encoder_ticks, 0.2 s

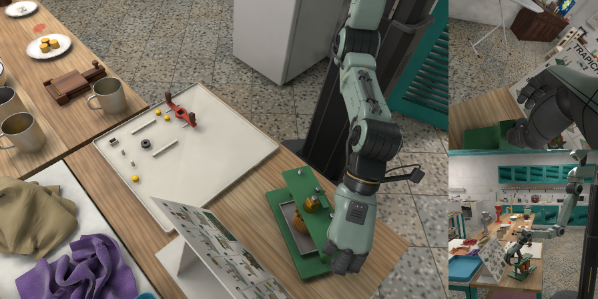R joints -44 19 83 -6 -65 9, 531 440 150, 0 0 -100, 81 58 0, 51, tips 22 18 149, 30 88 149, 8 88 150, -13 48 79. Torso joints 826. Base. Camera 885 490 823, -36 -50 -79, -81 58 0
1546,2260,2993,1984,1304,2151,51,22,18,149,30,88,149,8,88,150,-13,48,79,826,0,0,2048

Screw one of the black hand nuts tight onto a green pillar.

1541,2275,2971,1980,1313,2158,39,24,29,148,31,88,149,9,88,150,-13,49,79,826,0,0,2048
